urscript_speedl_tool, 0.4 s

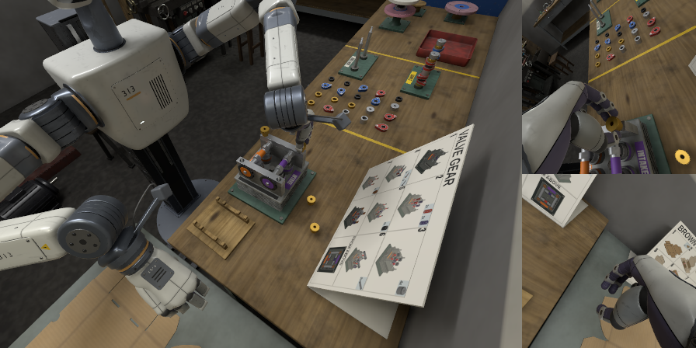R -170 521 111, 0 100 0, 83 0 -56, 24, tips 15 27 124, 23 66 126, 7 67 125, -9 40 66, -21 39 59. L 79 490 460, 1 100 0, -33 0 -94, 20, tips 14 -28 125, 24 -63 126, 7 -63 126, -9 -40 65, -22 -39 59. Camera 657, -5 80 60, 100 6 0

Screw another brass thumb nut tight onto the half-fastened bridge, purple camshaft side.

speedl(in_tool([0.000, 0.000, 0.000, 0.00, 0.00, 0.00]), a=5) # right
rq_move(190) # right
set_thumb([0.000, 0.000, 0.000]) # right
set_index([0.000, 0.000, 0.000]) # right
set_middle([0.000, 0.000, 0.000]) # right
set_ring([0.000, 0.000, 0.000]) # right
set_little([0.000, 0.000, 0.000]) # right
speedl(in_tool([-0.002, 0.002, 0.000, 0.01, -0.01, 0.57]), a=5) # left
rq_move(248) # left
set_thumb([0.004, -0.041, -0.011]) # left
set_index([-0.003, 0.004, -0.006]) # left
set_middle([-0.003, 0.007, -0.007]) # left
set_ring([0.000, 0.000, -0.008]) # left
set_little([0.002, 0.000, -0.005]) # left
